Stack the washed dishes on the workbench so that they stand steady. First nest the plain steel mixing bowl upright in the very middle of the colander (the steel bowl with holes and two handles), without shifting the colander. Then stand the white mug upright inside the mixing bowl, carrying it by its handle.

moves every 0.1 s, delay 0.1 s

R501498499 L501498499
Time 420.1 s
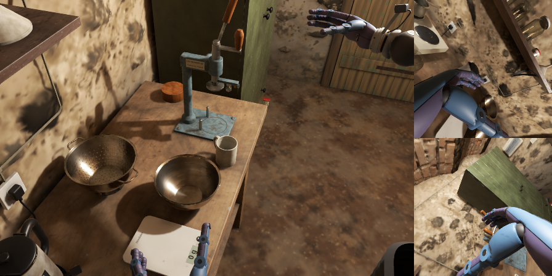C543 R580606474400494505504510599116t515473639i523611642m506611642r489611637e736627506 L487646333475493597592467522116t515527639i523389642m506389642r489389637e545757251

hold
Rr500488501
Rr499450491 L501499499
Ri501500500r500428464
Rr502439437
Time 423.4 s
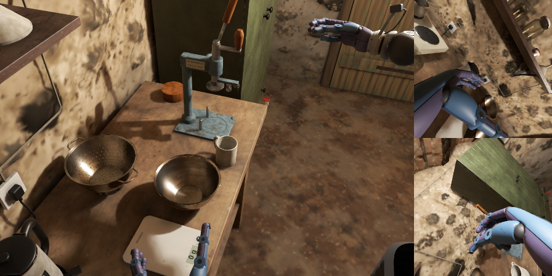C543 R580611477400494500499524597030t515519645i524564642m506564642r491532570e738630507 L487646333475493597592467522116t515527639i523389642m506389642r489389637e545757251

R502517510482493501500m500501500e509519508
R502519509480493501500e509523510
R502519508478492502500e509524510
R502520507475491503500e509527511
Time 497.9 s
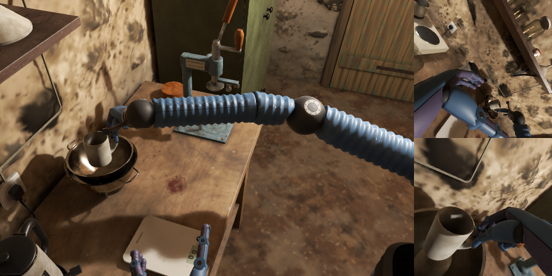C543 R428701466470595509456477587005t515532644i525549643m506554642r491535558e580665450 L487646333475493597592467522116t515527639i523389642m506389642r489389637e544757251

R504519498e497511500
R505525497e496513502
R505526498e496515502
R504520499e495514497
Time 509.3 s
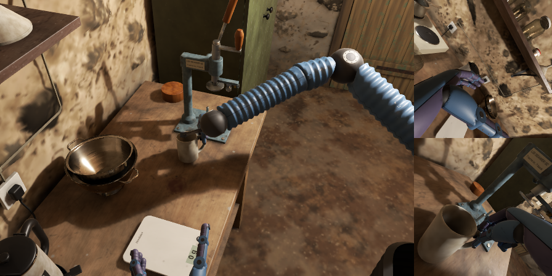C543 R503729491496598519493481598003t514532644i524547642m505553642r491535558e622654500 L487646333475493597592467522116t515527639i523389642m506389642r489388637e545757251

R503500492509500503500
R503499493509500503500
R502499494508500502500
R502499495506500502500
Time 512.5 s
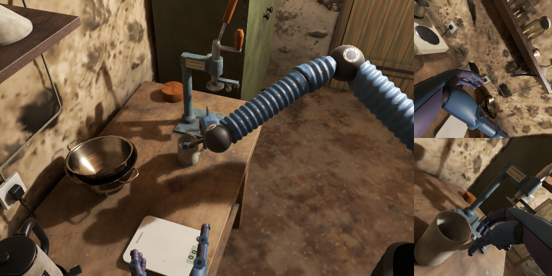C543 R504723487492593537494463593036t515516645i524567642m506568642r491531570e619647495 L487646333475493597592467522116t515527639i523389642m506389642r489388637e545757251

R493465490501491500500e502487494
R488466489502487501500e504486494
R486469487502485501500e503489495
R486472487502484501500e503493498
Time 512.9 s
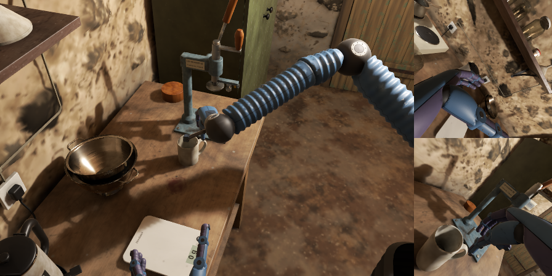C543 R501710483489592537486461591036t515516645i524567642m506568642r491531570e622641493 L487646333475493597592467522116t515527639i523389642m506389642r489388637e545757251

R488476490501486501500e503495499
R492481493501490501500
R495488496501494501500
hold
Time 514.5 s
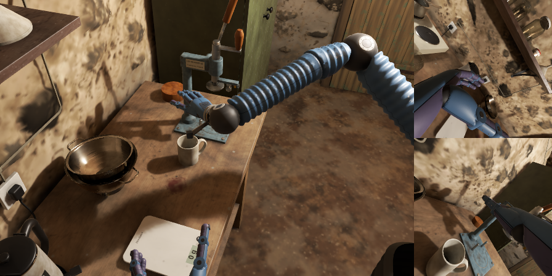C543 R493698477479591536464458583030t569617585i527659613m505665625r481654621e624637492 L487646333475493597592467522116t515527639i523389642m506389642r489388637e545757251

Rt493474515i487431536m499413517r503440521
Rt479458513i491403526m502380474r507390493
Rt462448501i497418508m503407440r508396445
Rt467446490i501457497m504461447r506443437
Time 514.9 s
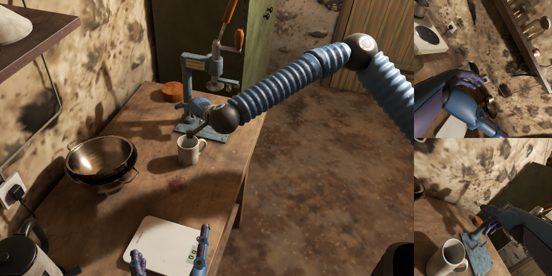C543 R493698477479591536464458584000t554601607i514575649m504551624r488561630e624637492 L487646333475493597592467522116t515527639i523389642m506389642r489388637e545757251

Rt474451479i501482495m501494479
Rt488458473i500491497m500499497r501499491
Rt491461471i500491496m500499497r500501493
Rt494457470i499497497 Lt506497502i500497499m500499500
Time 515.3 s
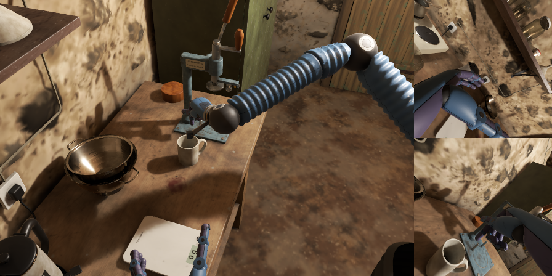C543 R493698477479591536464458583000t532591617i515546644m507534587r492530576e624637492 L487646333475493597592467522116t515527639i523389642m506389642r489388637e545757251

Rt495469486i499498498m500499497 Lt535475504i501485495m500489500r500496500
Rt497492496i498499499m500500497 Lt566437492i503466483m499470496r498484497
Rt497496497i498501500 Lt564403468i503464479m499456488r496472492
Ri498501500m500500498 Lt522390447i502470478m498461484r494464484
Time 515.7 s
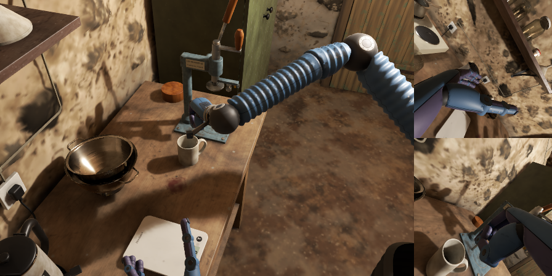C543 R493698477479591536464458583000t524548592i515543641m507534583r492531571e624637492 L487646333475493597592467522105t570485638i525363631m506367641r488377636e545757251

Rt499499499m500500498 Lt480414453i501484486m499476485r494468480
Rt499500499i498501500 Li501491491m499488489
Lt489490495i499501501m500496496
Lt496507507i492528523m499527517r500509508
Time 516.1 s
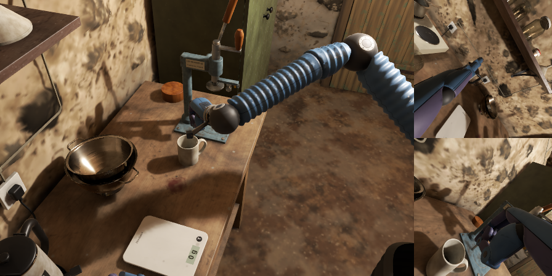C543 R493698477479591536464458583000t523547591i515544641m507534581r492531571e624637492 L487646333475493597592467522032t570384585i527341613m504334623r482341616e545757251

Lt493525514i487570536m499588521r503559526
Lt479540514i491598525m501623477r507613502
Lt465553503i497579508m503595441r509609452
Lt467544494i501540497m503541443r507562431
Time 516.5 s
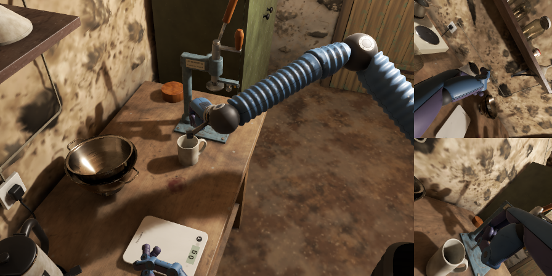C543 R493698477479591536464458583000t523547590i515544641m507534581r492531571e624637492 L487646333475493597592467522000t553414600i514427649m505447624r486434632e545757251

Lt477529494i500512497
Rt499500500 Lt491511495i500505498
Lt495505498i500505498m500500497
R498499500500499500500 L500499504499501502500t498502497i500504498r500500499
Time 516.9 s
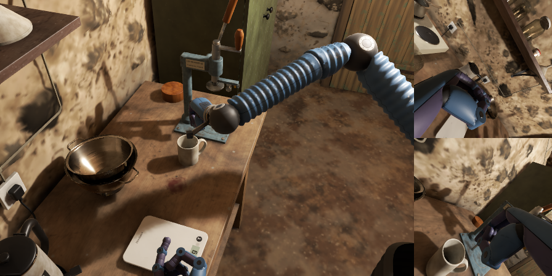C543 R493698477479591536464458583000t522547590i515544641m507534581r492531571e624637492 L487646333475493597592467522000t524451592i515452644m507466583r492469571e545757251

R493498500500498501500i498501500 L496502509497502504500i500504499
R489498499500496501500 L490505516494503507500i500503499
R487498499501496500500 L485508522492504510500i500503499
R483498498501495500500e488504492 L482509526490505512500
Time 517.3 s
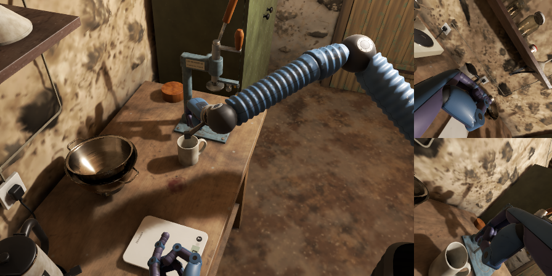C543 R490698477477590536461458582000t522547590i515544641m507534581r492531571e623638492 L484648337478497598595476520000t522453590i515457643m507466581r492469571e545758252

R479497497501494501500i498502501e486505491 L480510528490506513500i500501500
R477496497501493501500e486507492 L480510528490506514500
R476497498501493501500i498501500e485509492 L480511529489506514500
R475497498502492502500e484509491 L480510530489506514500
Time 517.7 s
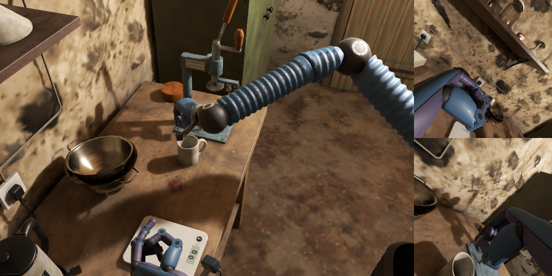C543 R480697476474590535454456578000t522547590i515545642m507534581r492531571e619639489 L475654349486509599599497514000t522453590i515458642m507466581r492469571e544757254

R474497497502492502500e484509490 L481510530489506514500
R473497497501492501500i498501500 L481511530489506514500
R473497497501492501500 L481510529490506514500
R473497497502492501500 L480509529490506514500
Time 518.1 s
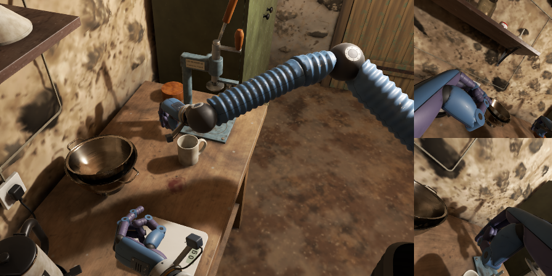C543 R467696474469589534446454571000t522547590i515544641m507534581r492531571e613641485 L467660362493523597598519503000t522453590i515458642m507466581r492469571e542754257

R473497498502492502500e483511488 L480510530489506513500
R473497497501492502500e482511487 L481510530489506513500
R473497497501492501500e482513487 L482510530489506514500
R473496497502492501500e483515488 L481509530489506514500
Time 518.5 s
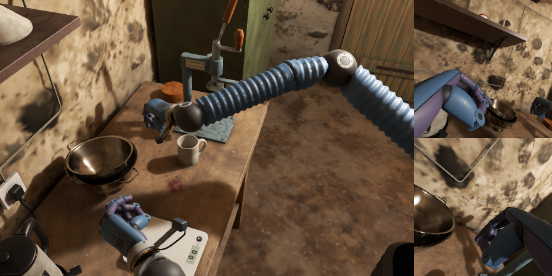C543 R455696473464588532439452563000t522547590i515545641m507534581r492531571e608645481 L458666374496536593592538489000t522453590i515458642m507466581r492469571e538749262

R473497497502492502500e481516487 L481511530489506514500
R473497498501492502500e481516486 L481510530490506514500
R473496497501492501500e481518485 L481510530490506514500
R474497497502492501500e479518483 L482510530489506514500
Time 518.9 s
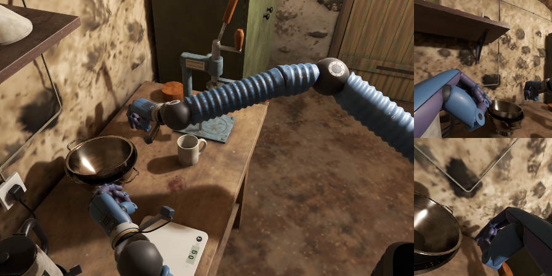C543 R442695471460587529433450555000t522547590i515545642m507534581r492531571e601649476 L449672387495550587581553474000t522453590i515458642m507466581r492469571e534743269

R474498498502492502500e480518483 L482510530489506514500
R474500499501493502500e479522482 L482510531489506514500
R474504501501493501500e477525480 L482510530489505514500
R475507501501494501500e477526478 L482511531489505514500
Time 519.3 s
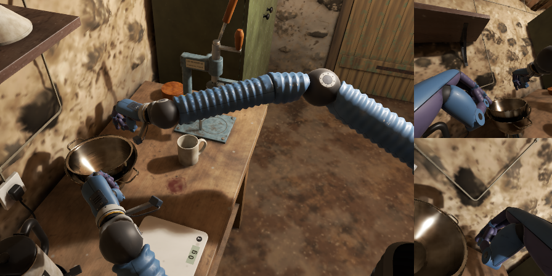C543 R432695471456586527428449547000t522547590i515545642m507534581r492531571e595654470 L442677397492560580568562460000t522453590i515458642m507466581r492469571e531736279

R477507502501495501500 L482510530489506514500
R480509503501497501500 L483510531489506514500
R484512504500498501500 L483510530489506514500
R487512505500498501500 L482513532489506514500
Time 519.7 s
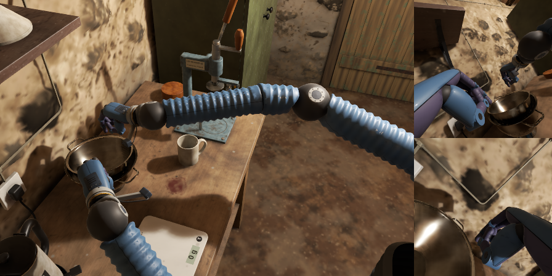C543 R421700471455586525425448541000t522547590i515545642m507534581r492531571e587663463 L433683410486570570550566444000t522453590i515458642m507466581r492469571e529728291

R491509505 L481515535490505513500
R494508504 L482520535492504511500
R496506503 L485524533494503508500
R498504501 L489522526496502505500
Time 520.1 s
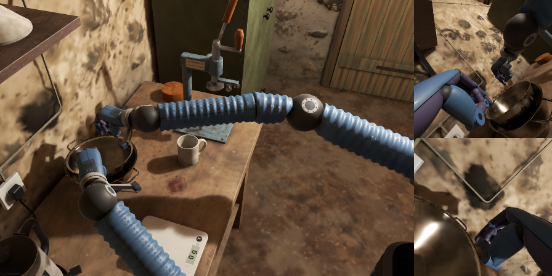C543 R415705473454585524424448540000t522547590i515545642m507534581r492531571e583670459 L424691424478576562533565432000t522453590i515458642m507466581r492469571e529720307

R500502501 L494515518
R501499501 L497508510
R501499500 L499503504
L501500502
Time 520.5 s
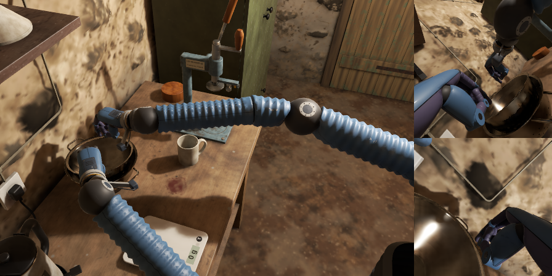C543 R414707474454585524425448540000t522547590i515545642m507534581r492531571e581672457 L420700433476577559529564429000t522453590i515458642m507466581r492469571e530718317

L502499500
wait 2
R503498499
hold
R503498500
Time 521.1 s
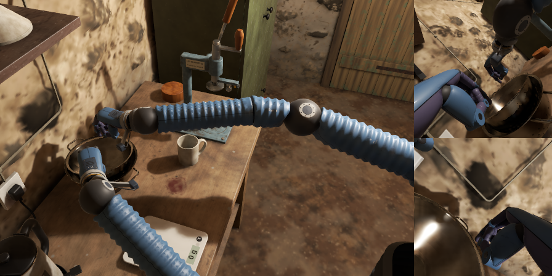C543 R414707474454585524425448539000t522547590i515545642m507534581r492531571e581672456 L420700433476577559529564429000t522453590i515458642m507466581r492469571e530718317

L503496499
hold
L503496499
hold
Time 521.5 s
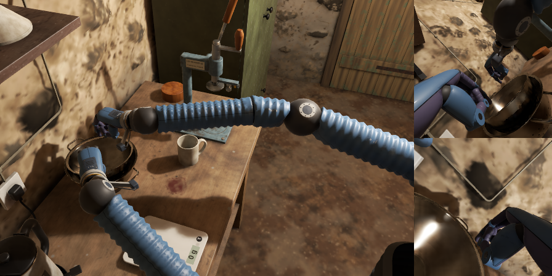C543 R414707474454585524425448539000t522547590i515545642m507534581r492531571e581672457 L420700433476577559529564429000t522453590i515458642m507466581r492469571e530718317

hold
hold
R503504500 L502504500
R503510500 L502509500
R503514501 L501513499
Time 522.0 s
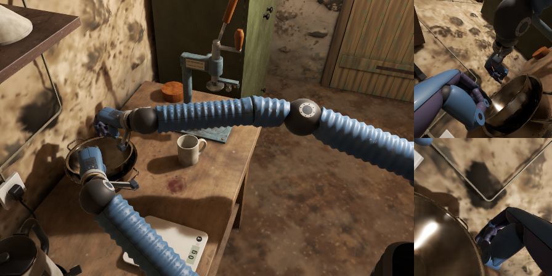C543 R414707474454585524425448539000t522547590i515545642m507534581r492531571e581673457 L420700433476577559529564429000t522453590i515458642m507466581r492469571e530718317

R502514501e494514492 L501512499
R503513501 L501511499
R503510500 L502510499
R503507503 L502506497
